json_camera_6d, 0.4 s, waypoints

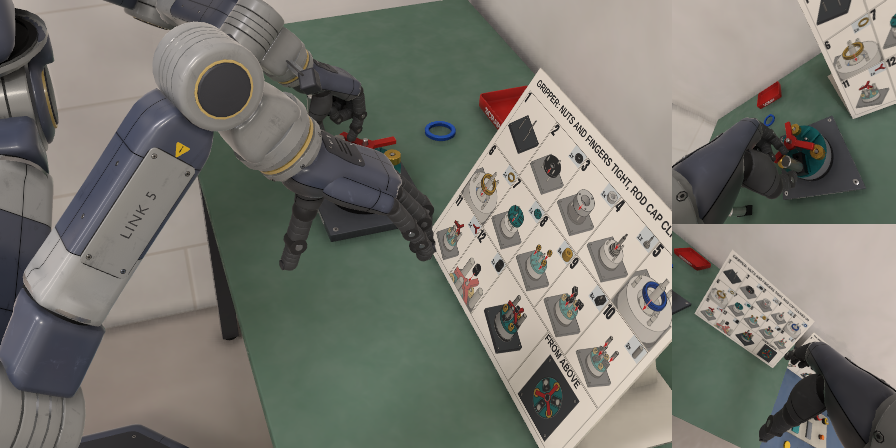R 15 20 820, 2 77 64, 96 -19 20, 96, tips 15 -12 123, 21 106 124, 4 106 125, -13 107 122, -28 104 102. L 4 -127 1317, 4 76 64, -86 36 -37, 16, tips 15 -26 124, 15 -69 126, 6 -44 74, -10 -40 66, -21 -39 60. Base. Camera 865, -2 -77 -64
{"right": {"position": [0.015, 0.020, 0.820], "rotation": [-0.278, -0.608, 0.743, 0.960, -0.192, 0.203], "gripper": 0.096, "thumb": [0.015, -0.012, 0.123], "index": [0.021, 0.106, 0.124], "middle": [0.004, 0.106, 0.125], "ring": [-0.013, 0.107, 0.122], "little": [-0.028, 0.104, 0.102]}, "left": {"position": [0.004, -0.127, 1.317], "rotation": [0.513, 0.537, -0.670, -0.857, 0.360, -0.368], "gripper": 0.016, "thumb": [0.015, -0.026, 0.124], "index": [0.015, -0.069, 0.126], "middle": [0.006, -0.044, 0.074], "ring": [-0.010, -0.040, 0.066], "little": [-0.021, -0.039, 0.060]}, "base": [0.000, 0.000, 0.000]}

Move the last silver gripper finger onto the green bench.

{"right": {"position": [0.015, 0.020, 0.820], "rotation": [-0.279, -0.608, 0.743, 0.960, -0.191, 0.203], "gripper": 0.096, "thumb": [0.015, -0.012, 0.123], "index": [0.021, 0.106, 0.124], "middle": [0.004, 0.106, 0.125], "ring": [-0.013, 0.107, 0.122], "little": [-0.028, 0.104, 0.102]}, "left": {"position": [0.004, -0.127, 1.317], "rotation": [0.513, 0.537, -0.670, -0.857, 0.360, -0.368], "gripper": 0.008, "thumb": [0.015, -0.030, 0.124], "index": [0.015, -0.061, 0.125], "middle": [0.006, -0.044, 0.074], "ring": [-0.010, -0.040, 0.066], "little": [-0.021, -0.039, 0.059]}, "base": [0.000, 0.000, 0.000]}
